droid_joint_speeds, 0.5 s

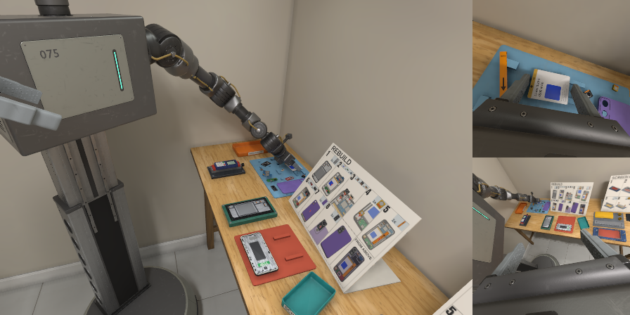R joints 81 60 -34 140 -65 30 -69, 368 -168 590, 10 81 -57, 99 -14 -3, 110. L joints -17 55 -11 68 -3 -36 -81, 320 785 29, 31 62 -72, 90 -44 0, 82. Torso joints 916. Base. Camera 805 -266 719, -54 67 -51, 77 64 2

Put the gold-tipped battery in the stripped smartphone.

[0.00, 0.00, 0.00, 0.00, 0.00, 0.00, 0.00, 0.00, 0.00, 0.00, 0.00, 0.00, -0.01, 0.00, 0.00, 0.36, 0.000, 0.000, 0.000, 0.000]
